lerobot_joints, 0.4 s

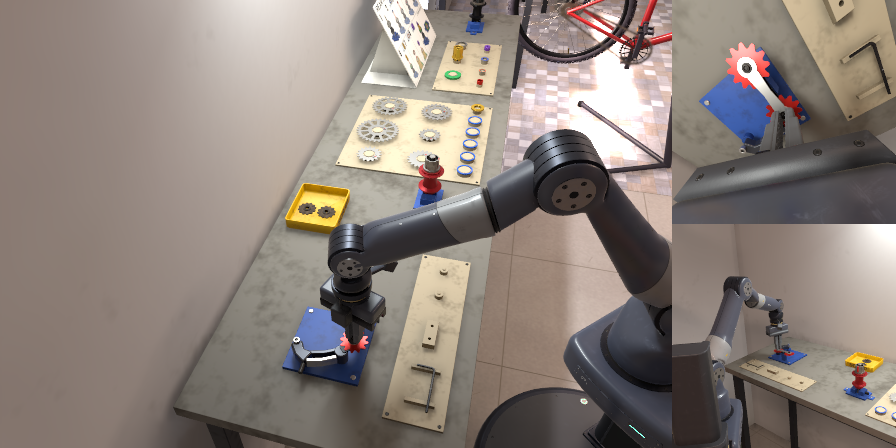R joints 31 49 63 -1 69 -56, 532 -291 77, -1 -1 -100, -42 91 0, 7. Torso joints 512. Base. Camera 838 255 929, -34 -66 -67, -87 49 -4
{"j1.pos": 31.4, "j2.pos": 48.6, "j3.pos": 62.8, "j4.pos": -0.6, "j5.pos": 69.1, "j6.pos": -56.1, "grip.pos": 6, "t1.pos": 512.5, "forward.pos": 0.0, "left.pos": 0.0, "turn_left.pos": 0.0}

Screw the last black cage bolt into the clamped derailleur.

{"j1.pos": 31.6, "j2.pos": 48.5, "j3.pos": 63.0, "j4.pos": -0.2, "j5.pos": 68.5, "j6.pos": -0.9, "grip.pos": 0, "t1.pos": 512.4, "forward.pos": -0.1, "left.pos": -0.2, "turn_left.pos": 0.0}
